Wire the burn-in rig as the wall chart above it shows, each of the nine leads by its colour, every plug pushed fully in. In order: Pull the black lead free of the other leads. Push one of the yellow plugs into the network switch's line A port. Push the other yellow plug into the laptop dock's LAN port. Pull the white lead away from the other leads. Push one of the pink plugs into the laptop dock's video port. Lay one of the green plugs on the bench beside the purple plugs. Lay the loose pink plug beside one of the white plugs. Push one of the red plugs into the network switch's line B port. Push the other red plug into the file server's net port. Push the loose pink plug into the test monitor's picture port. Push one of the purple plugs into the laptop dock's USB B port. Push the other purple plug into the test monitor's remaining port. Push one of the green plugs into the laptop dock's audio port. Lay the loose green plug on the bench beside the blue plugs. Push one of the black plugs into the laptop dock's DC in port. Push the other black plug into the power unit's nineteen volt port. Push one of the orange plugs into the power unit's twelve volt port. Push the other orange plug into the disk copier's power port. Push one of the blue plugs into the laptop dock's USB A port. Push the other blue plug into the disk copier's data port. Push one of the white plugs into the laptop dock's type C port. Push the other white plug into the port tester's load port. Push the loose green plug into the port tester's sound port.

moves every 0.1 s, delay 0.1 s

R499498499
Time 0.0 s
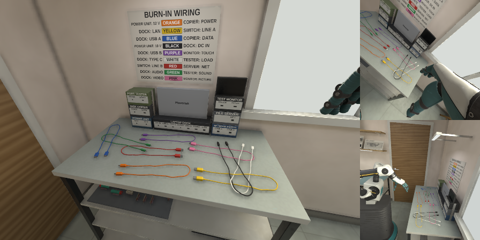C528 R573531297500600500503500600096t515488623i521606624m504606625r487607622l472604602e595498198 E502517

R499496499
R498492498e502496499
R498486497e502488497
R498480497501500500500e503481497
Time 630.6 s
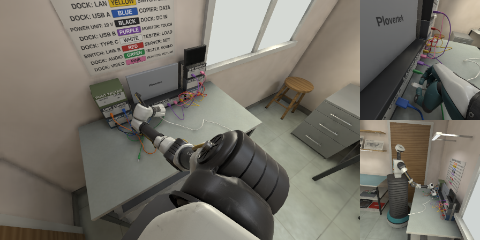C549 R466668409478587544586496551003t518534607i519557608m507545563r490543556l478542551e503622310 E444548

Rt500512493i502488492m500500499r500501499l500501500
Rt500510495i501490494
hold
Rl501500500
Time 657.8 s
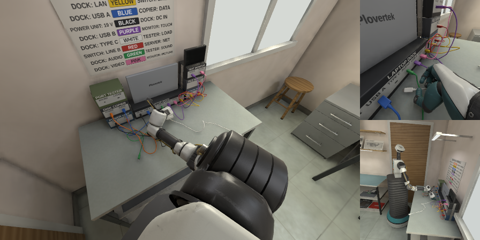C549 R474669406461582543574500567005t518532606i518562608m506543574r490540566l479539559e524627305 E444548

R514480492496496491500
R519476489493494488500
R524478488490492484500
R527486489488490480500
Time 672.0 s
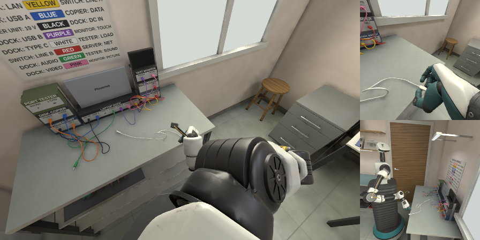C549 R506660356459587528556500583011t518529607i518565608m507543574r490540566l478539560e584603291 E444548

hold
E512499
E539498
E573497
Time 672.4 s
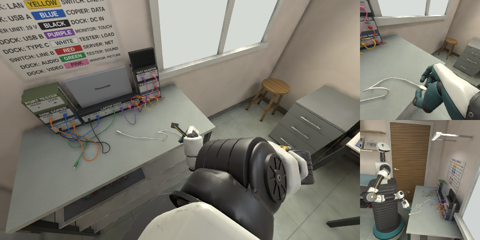C549 R508660356459587528557500582011t518529607i518565608m507543574r490540566l478539560e586603291 E444548

E599495
E609495
E599495
E569497
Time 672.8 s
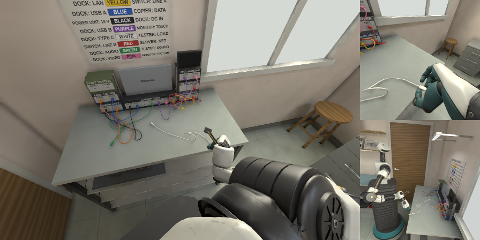C548 R552660346471587540582500558011t518529607i518565608m507543574r490540566l478539560e602603258 E465547

hold
hold
hold
hold
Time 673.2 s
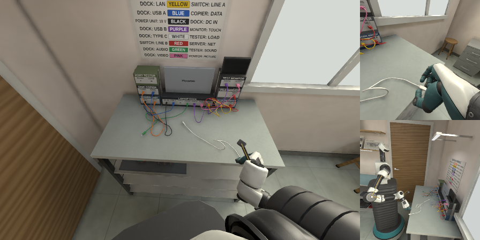C547 R578660331481587546593500537011t518529607i518565608m507543574r490540566l478539560e606603234 E478547

hold
hold
R496498502498497499500
R494496503496495498500
R493496503496494498500
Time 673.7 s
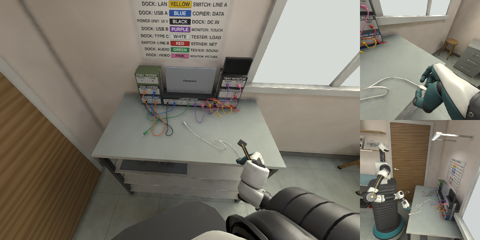C547 R578660331481588544592500539011t518529607i518565608m507543574r490540566l478539560e607603234 E479547

R494496503496495498500
hold
hold
hold
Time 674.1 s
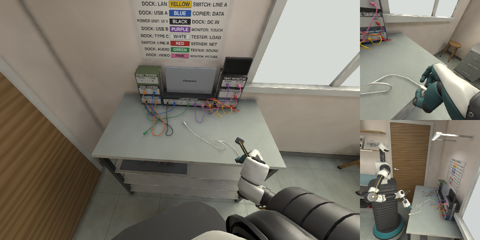C547 R577659331481590539590500544011t518529607i518565608m507543574r490540566l478539560e608602236 E479547

R493500502501497500500
R487500504501494501500
R478501505502489502500
R472501507502485502500
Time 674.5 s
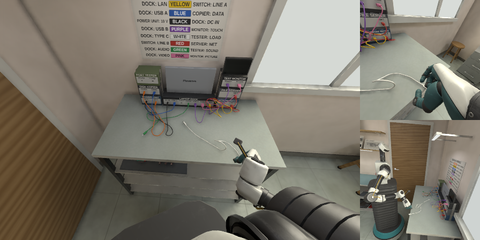C547 R573659332478589539587500549011t518529607i518565608m507543574r490540566l478539560e606604235 E479547

R470501507503485502500
R472501507503486501500
R478501505502490501500
R485500504502493501500
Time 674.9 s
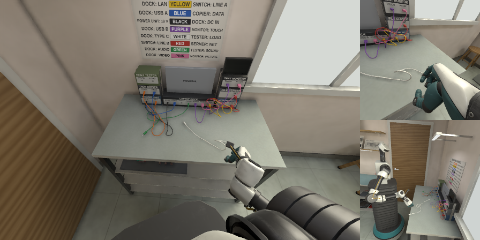C547 R562660335468587536575500566011t518529607i518565608m507543574r490540566l478539560e598612231 E479547

R492499502501496501500
hold
hold
hold
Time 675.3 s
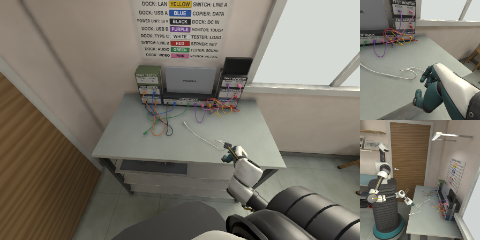C547 R559660335465587536571500570011t518529607i518565608m507543574r490540566l478539560e596614230 E479547

hold
B502501501
B509504504
B519509509
B529515513
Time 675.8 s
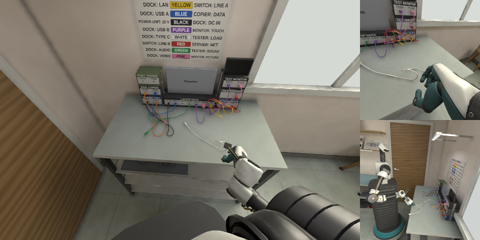C547 R558660336465586536571500570011t518529607i518565608m507543574r490540566l478539560e595614230 E479547

R495500504 B538519517
B545522519
B549525521
B550526522
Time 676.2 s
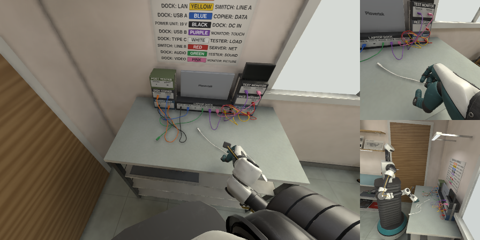C547 R558660336465587536572500570011t518529607i518565608m507543574r490540566l478539560e596615227 E479547

B550526523
B548524522
B543522520
B537519516
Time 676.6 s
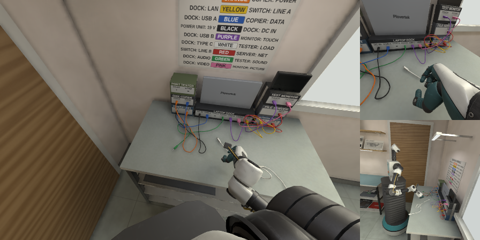C547 R559660335465587536572500570011t518529607i518565608m507543574r490540566l478539560e598614227 E479547

B528514512
B518509508
B509504504
hold
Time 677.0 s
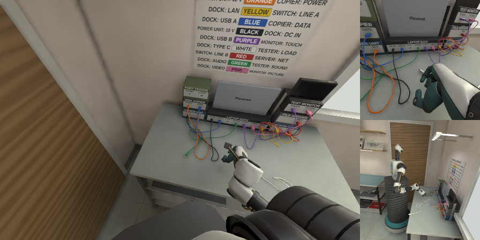C548 R560660334465587535572500570011t518529607i518565608m507543574r490540566l478539560e598613228 E479547

hold
hold
hold
hold
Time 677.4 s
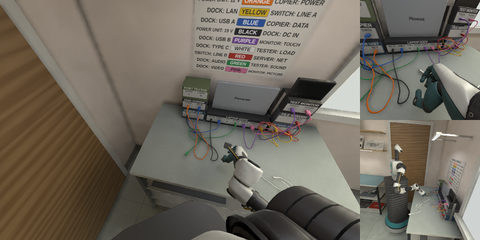C547 R559660335465587536572500570011t518529607i518565608m507543574r490540566l478539560e595614230 E479547

hold
hold
hold
R501499500497498499500
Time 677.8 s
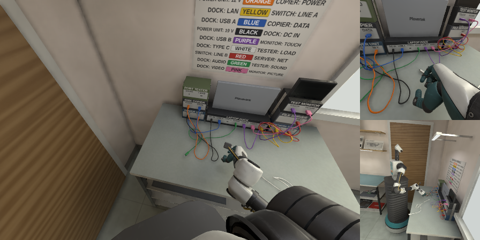C547 R559660335465587536572500570011t518529607i518565608m507543574r490540566l478539560e596614230 E479547

R502499500493496497500
R504499499488494495500
R505499498484491494500
R507499496480488492500
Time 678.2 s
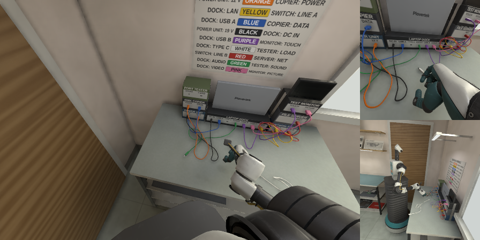C547 R561661334467592522567506574011t518529607i518565608m507543574r490540566l478539560e601610235 E479547

R508500494477486491500
R509500494475485491500
R511499494474485491500
R512499493475485493500
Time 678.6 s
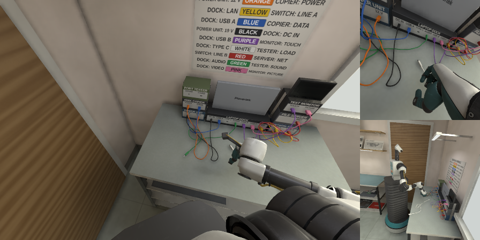C547 R565661330479596484552525582011t518529607i518565608m507543574r490540566l478539560e614592255 E479547

R513500492476485496500e506464537
R514500491478485498500e503463533
R513499492482487500500e501469526
R514499491483488501500e499487513
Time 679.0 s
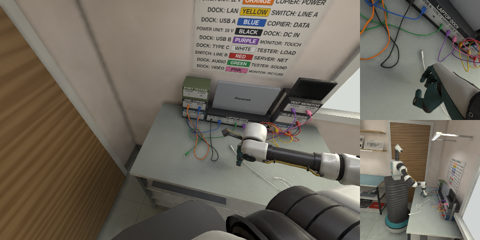C547 R572661325491586450536549579011t518529607i518565608m507543574r490540566l478539560e618576271 E479547

R516499489482486504500e499483514
R520499487481484507500e499490509
R523499485482483509500e498484511
R525499483482482512500e498485510
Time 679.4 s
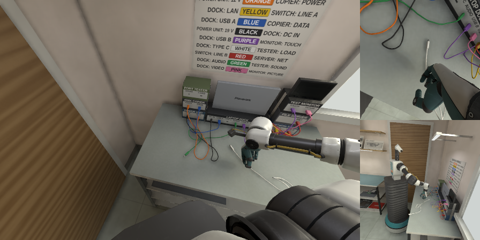C547 R580661319498570429516571569011t518529607i518565608m507543574r490540566l478539560e617569277 E479547

R528499481483481513500e498485510
R529499480485481516500e499492506
R533498479487481519500e499495503
R535496479490481521500e500500499
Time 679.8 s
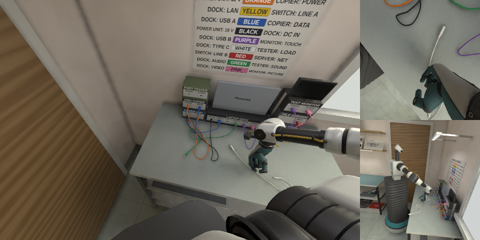C547 R593661311507552415483585550011t518529607i518565608m507543574r490540566l478539560e617563281 E479547

R536496478493481523500e501502497
R537496477495482524500e501503497
R537496476498482524500e501504497
R537495477501482525500e501504496
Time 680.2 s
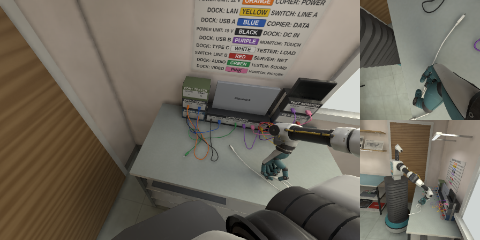C547 R609660302513547413444576533011t518529607i518565608m507543574r490540566l478539560e616562281 E479547

R536495476504483525500e502505494
R535498475507484524500e503509490
R533499474510484523500e504512487
R531501473512484523500e504517483
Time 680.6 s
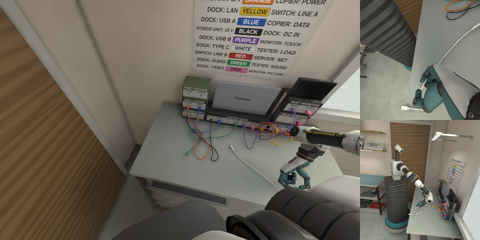C547 R625660293515559420415548520011t518529607i518565608m507544574r490540566l478539560e617563280 E479547

R527505474514485522500
R522509475515486521500
R516511478515487518500
R511511482514489515500
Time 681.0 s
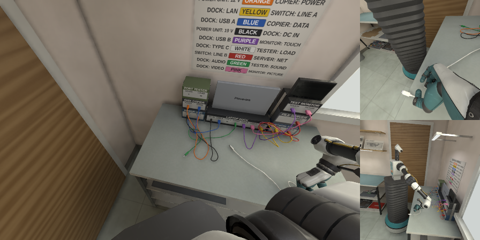C547 R636665284508577437402516508011t518529607i518565608m507544574r490540566l478539560e618570273 E479547

R506509488511492511500
R501506492507494507500m499500500
R498503495504496503500
hold
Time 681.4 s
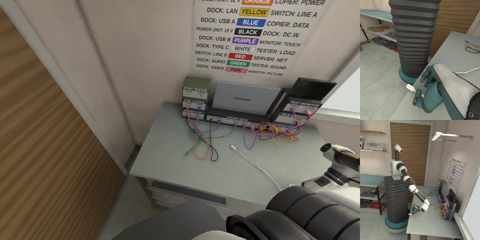C547 R639670279501586450400500498011t518529607i518565608m506543574r490540566l478539560e617578269 E479547

R498497499500500500500m500500501
hold
hold
R499500495500506500500
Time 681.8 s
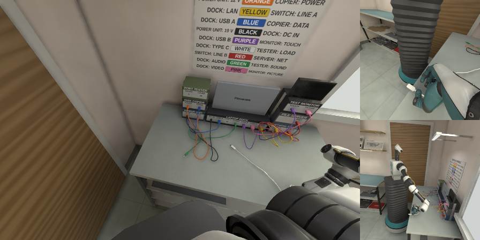C547 R639671279501587450400500497011t518529607i518565608m506543575r490540566l478539560e617578268 E479547

R500503490500513500500
R500505486500516500500
R500504488500514499500
R499506491501510499500m501500500
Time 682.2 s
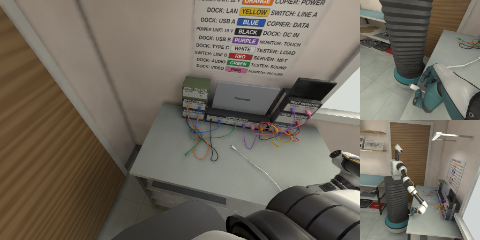C547 R640673275492587451401500515011t518529607i518565608m506543575r490540566l478539560e617582266 E479547

R498507496501506500500
R497506498
R496503500m500501499
R497500500
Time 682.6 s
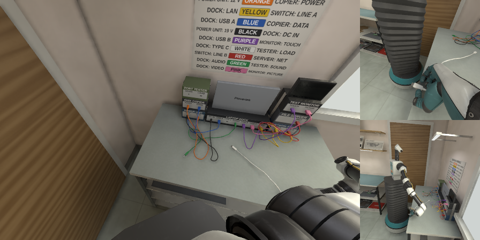C547 R640677274488587452403499523011t518529607i518565608m507543575r490540566l478539560e614588266 E479547

Rm499500500r499500500
R496497499499500499500
R496497499
Rt500505500i500495500
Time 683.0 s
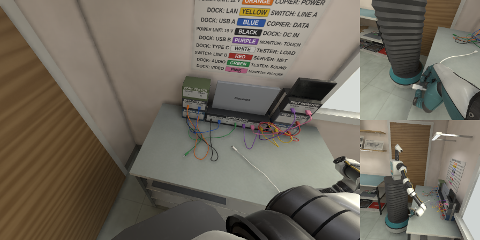C547 R640677274489587452403500522011t518529607i518565608m506544574r490540566l478539560e614589266 E479547

hold
Ri500495500
Ri501495500
Rt500501500i501495500
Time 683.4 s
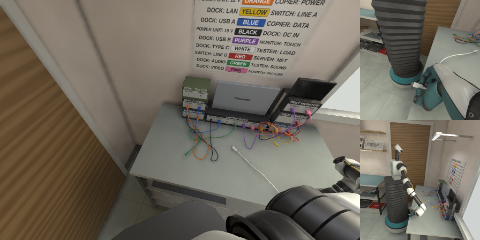C547 R640677274489587452403500522004t518533607i518561608m506543574r490540566l478539560e614589266 E479547

Rt500498500i500497500
Rt500506496i501492495m500500499r500500499l501500499
R497497499t502515491i503485490m500500497r501500497l501500497
Rt503521487i505481486
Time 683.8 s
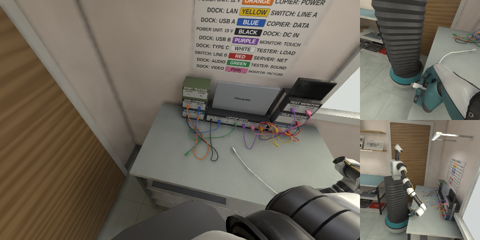C547 R640677274489587452403500522002t518533606i518557608m506543574r490540566l479539559e614589266 E479547

Rm500500497r500500497l501500497
Rt502521487i504480486m500500497r500500497l501500497
Rm500500497r500500497
R497495500t502521487m500500497r500500497l500500498
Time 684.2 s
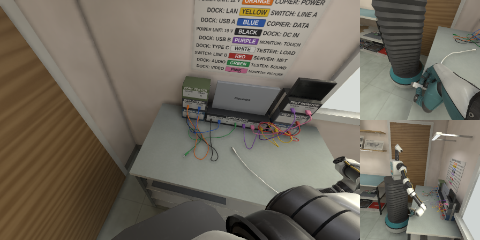C547 R640677274489587452403500522002t519534606i519558608m506544569r490540562l479539555e614589266 E479547

R497494499
R497491499t502522486i504479485m500500497r500501497l500500498
R496489499
R496489500m501500497l500501498
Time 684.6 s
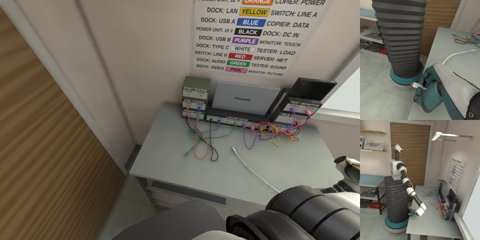C547 R640676274489587451403500522002t519534607i519557608m506544566r491540558l479539553e615587266 E479547

Rr499501498
Rm500501498l500501499
hold
Rr500502499l500501499
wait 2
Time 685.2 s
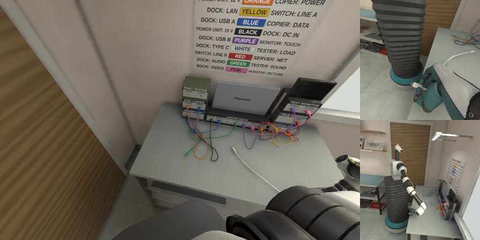C547 R640674274489587452403500522002t519534607i518557609m506545563r490543556l478541551e616584265 E479547

R496496499
R495495498
R496495499
hold
hold
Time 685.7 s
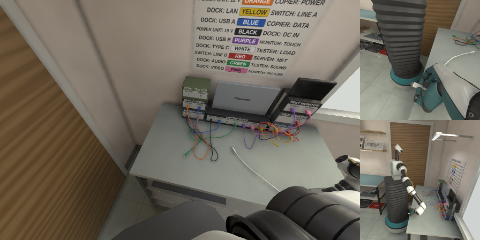C547 R640674273489587451403500522002t519534607i518557609m506545563r490543556l478541551e617582265 E479547

hold
R497494501498501499500
R496491502494503497500
R495487503490505495500
R493484504487506493500
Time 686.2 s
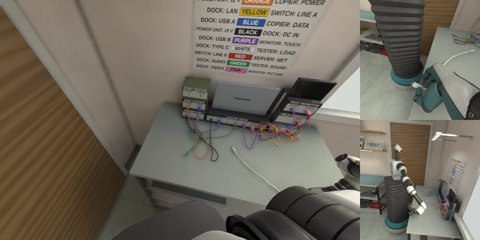C547 R639673274489585448403503524002t519534607i518557609m506545563r490543556l478541551e617581265 E479547

R490481507483508491500
R488480510481510489500
R485482512480511488500
R483484514481511486500
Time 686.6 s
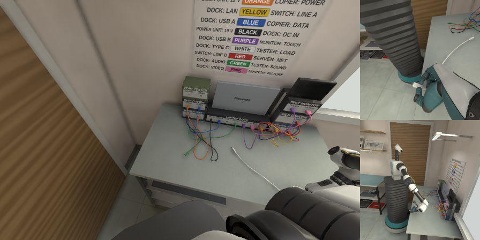C547 R637666276492572431408521532002t519534607i518557609m506545563r490543556l478541551e619573269 E479547

R481486515482511485500
R480488517483511484500
R478491517484512484500
R476493518486512483500
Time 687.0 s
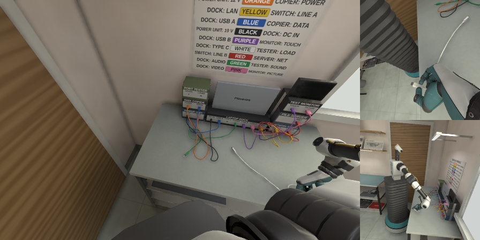C547 R630661282493552415421549537002t519534607i518557609m506545563r490543556l478541551e618567275 E479547

R475495519487513481500
R475495519488513480500
R474496520490513480500
R474497520491513479500
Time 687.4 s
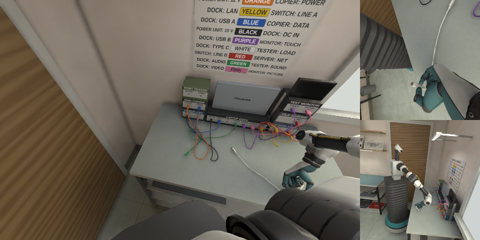C547 R620659290489537408445575537002t519534607i518557609m506545563r490543556l478541551e617564279 E479547

R474498519493513479500
R474498518495514479500
R474498519497514478500
R474497519498514478500
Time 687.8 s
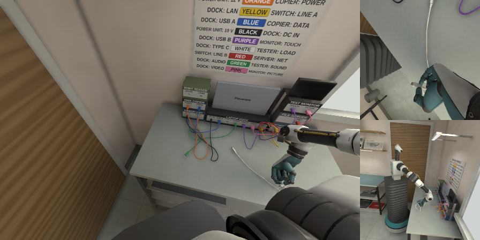C547 R610659299481531407477591535002t519534607i518557609m506545563r490543556l478541551e616562281 E479547

R474497519500515478500
R475497518502516478500
R476497519504516479500e499498503
R477497519505516480500e502508494
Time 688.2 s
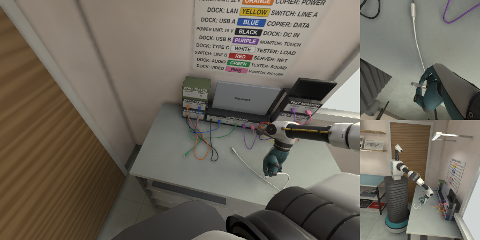C547 R599659307473538412514592535002t519534607i518557609m506545563r490543556l478541551e615559284 E479547

R478497518507516481500e502509493
R480496518509516481500e503516490
R482495520510517483500e503519488
R483496520511517484500e502531483
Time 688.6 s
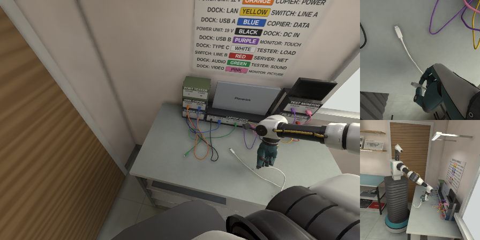C547 R590659316468555423548580537002t519534607i518557609m506545563r490543556l478541551e616562282 E479547

R485496520512517485500e500538483
R486495522514518486500
R488494522515518487500
R489495522515518488500
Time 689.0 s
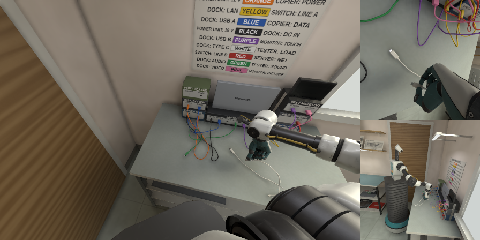C547 R584658326465575444573560534002t519534607i518557609m506545563r490543556l478541551e616576276 E479547

R491495522515517489500
R492495523515517490500
R494495523516517490500
R495495523516518490500
